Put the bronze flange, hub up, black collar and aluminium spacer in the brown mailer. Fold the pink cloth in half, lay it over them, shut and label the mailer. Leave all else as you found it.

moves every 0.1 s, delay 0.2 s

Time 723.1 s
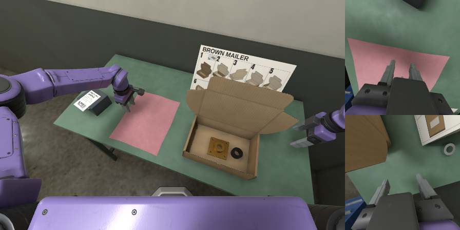C558 R627643313484598507551502586074e632573223 L444660360500600500536500593040e401565300 E500558

R517524568502499500500
R516526567502500500500
R516527564502500500500
R514527558502500500500
R513526551
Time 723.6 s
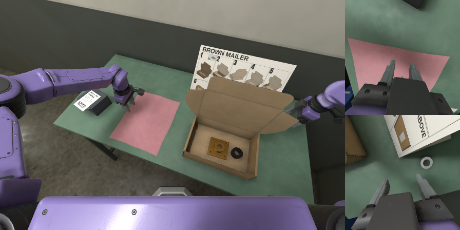C558 R634652338482598508550502587074e632573251 L444660360500600500536500593040e401565300 E500558

R511524543
R509521535502500499500
R505515523
R502509513
hold
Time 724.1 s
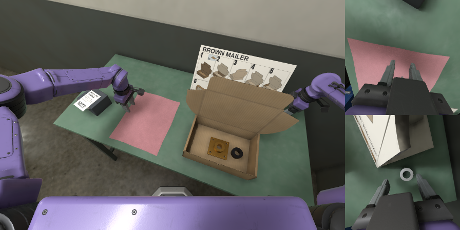C558 R639661355482598509549501587074e623577275 L444661360500600500536500593040e401565300 E500558

hold
R500501500500500500500
hold
R500500500
hold
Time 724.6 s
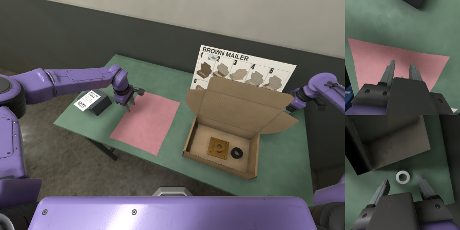C558 R639663357482598510549500587074e620579279 L444660360500600500536500593040e401565301 E500558

R500501501
R499509502
R499518503500501500500
R498523503
R498523502
R498516502
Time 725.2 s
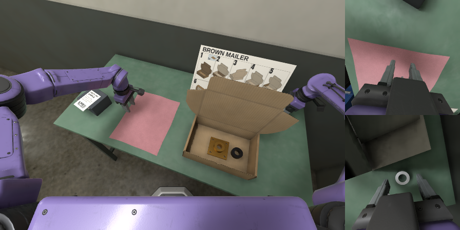C558 R639664358482598510549500587074e619580280 L444660360500600500536500593040e401565301 E500558

hold
hold
R500501500500500500460
R500500500500500500460
R500500500500500500460
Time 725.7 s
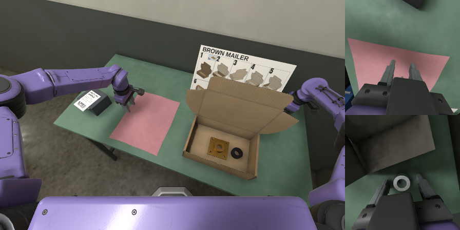C558 R639671359482598510550500587074e616584283 L444660360500600500536500593040e401565300 E500558

R500500500500500500460
R500498499
R500486499
R500473500
R500461500
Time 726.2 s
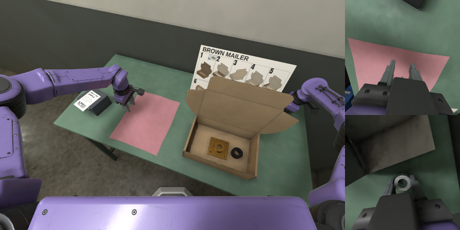C558 R639670359482598510550500587041e616584283 L444661360500600500536500593040e401565300 E500558

R499458500
R499468499
R500481499
hold
hold
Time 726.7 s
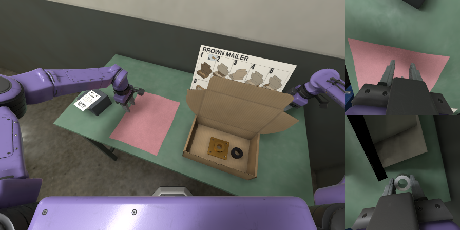C558 R639658359482598510550500587041e621577279 L444660360500600500536500593040e401565301 E500558

R500499500
hold
R499497498
R498486490501499500500
R497473479500498500500
R495458467500497500500
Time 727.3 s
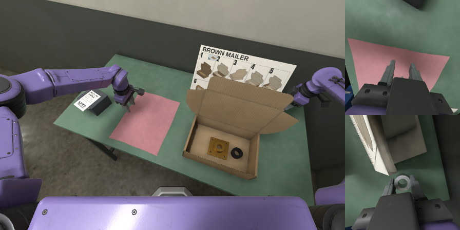C558 R639657358482598510550500587041e621576278 L444660360500600500536500593040e401565300 E500558

R492448458500497500500
R490443453500496500500
R488442451
R486442451499496501500
R484442451499496501500
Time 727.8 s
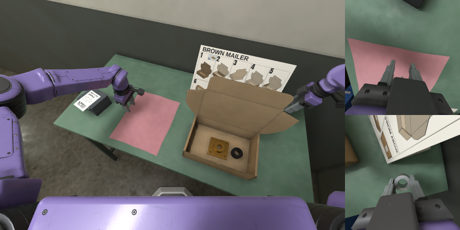C558 R637643348482598511548499588041e630570262 L444661360500600500536500593040e401565301 E500558

R481442451499496501500e507509450
R478443451499496500500e503508455 Le500499499
R474444452499496500500
R469446453499496500500
R463449456499496500500
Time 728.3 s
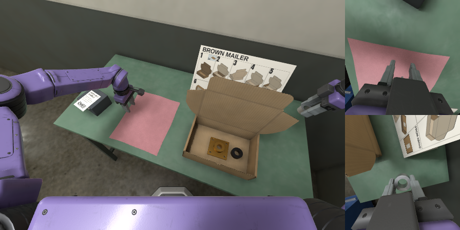C558 R631621329481598510544499590041e634572240 L444661360500600500536500593040e401565300 E500558

R456453458499496500500
R449460462499495500500
R441466466
R435476472499496501500
R429485477498496501500
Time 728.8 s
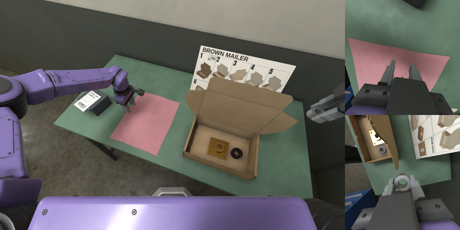C558 R617603313481598510539498592041e633575228 L444661360500600500536500593040e401565301 E500558

R426496484
R425505490499497500500
R425515496
R427523500500497501500
R429531504
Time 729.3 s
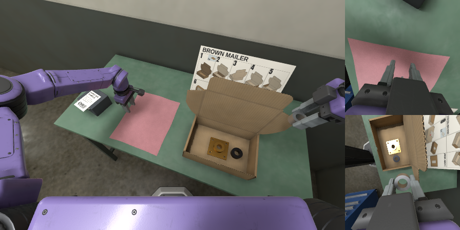C558 R591597305481598508535499594041e633574229 L444661360500600500536500593040e401565301 E500558

R432536507
R436542510500498501500
R439546511
R443551513e490497557
R446554514501499501500e485501558
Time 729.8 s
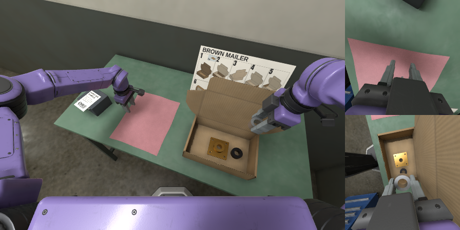C558 R565608307481598507533500594041e633569244 L444661360500600500536500593040e401565301 E500558

R450556515501499501500e481507558
R454556515
R461554514501499501500
R467549513
R474543511
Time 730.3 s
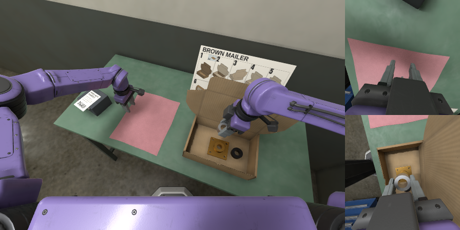C558 R545628312481598506532500595041e628568266 L444661360500600500536500593040e401565300 E500558

R480536509
R487524506
R492514504
hold
hold
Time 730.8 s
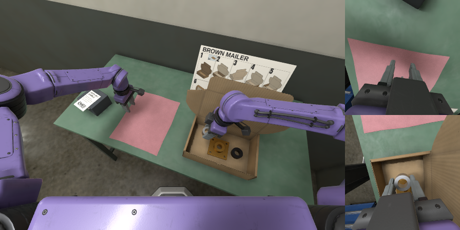C558 R536644316480598507531500595041e621572278 L444661360500600500536500593040e401565300 E500558

hold
hold
R501519500500499500500e498511501
R501538500e496519503
R501555499499499500500e494525505
R501560500e492524507
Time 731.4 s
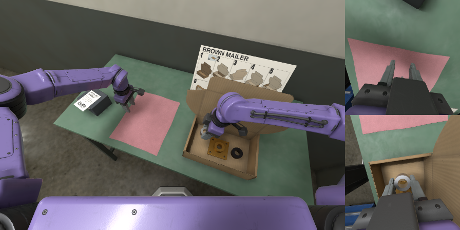C558 R535646317480598507531499595041e620573280 L444661360500600500536500593040e401565300 E500558

R501554499e492522506
R501544499e492519505
R500529499
R500518499501500500515
hold
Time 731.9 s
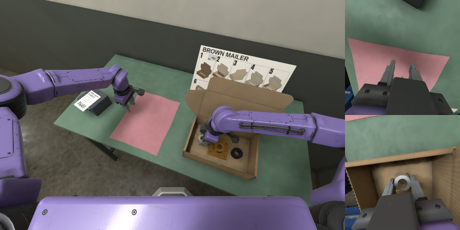C558 R535666317480598506530501595041e617582282 L444661360500600500536500593040e401565300 E500558

hold
hold
hold
hold
R500488500
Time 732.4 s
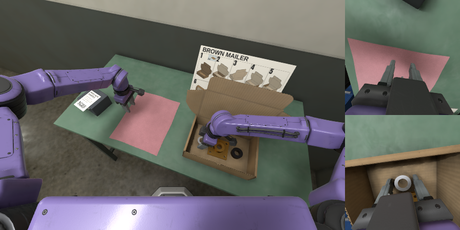C558 R535670316480598506530500595056e617584282 L444661360500600500536500593040e401565300 E500558

R500475500
R500455501
R498442500499500499500e507477496
R485440500499501497500
R469448498498501495500
R452464500497502493500
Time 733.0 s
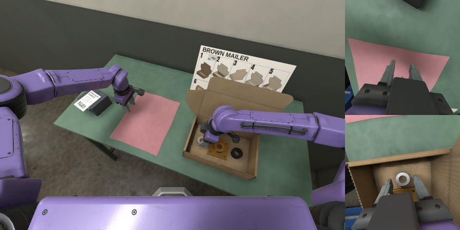C558 R535660317480598507530500595056e618579281 L444661360500600500536500593040e401565300 E500558

R442480503497502492500e444486553
R437495511497502492500e434494553
R437506517497502493484e429501547
R441515525498502494500e428507539
R445520532498502494500e429511531
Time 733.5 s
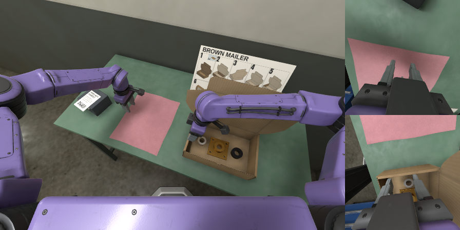C558 R519647318488599504532500595056e605573295 L444661360500600500536500593040e401565300 E500558

R450523538499501495500e433516523
R455524541499501496500
R462523540499501497500
R469520537499501497500
R476517533
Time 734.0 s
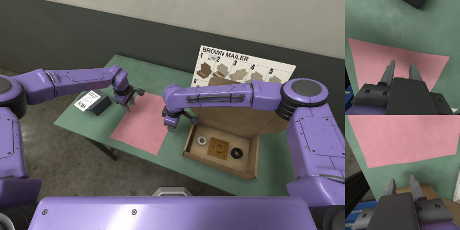C558 R498653329497600501534500594040e579576308 L444661360500600500536500593040e401565300 E500558

R481514528500501498500
R488510520
Re489508499
R499502506501500500500
R500501502
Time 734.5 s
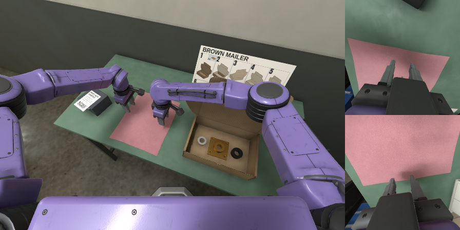C558 R488660341500600499536501593040e562581309 L444661360500600500536500593040e401565300 E500558

R501500501
hold
R500502500 L500502499
R500514499 L500514497
R501527498501499500500 L500526495501499500500
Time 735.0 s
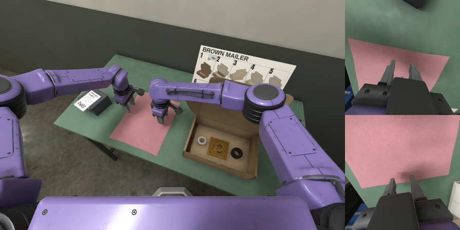C558 R488660343500600500536500593040e561582309 L444661360500600500536500593040e401565300 E500558

R501534498 L500532495
R501532499 L500529497
R500525499e497516496 L500523498
R500517500 L500517499
R500511499
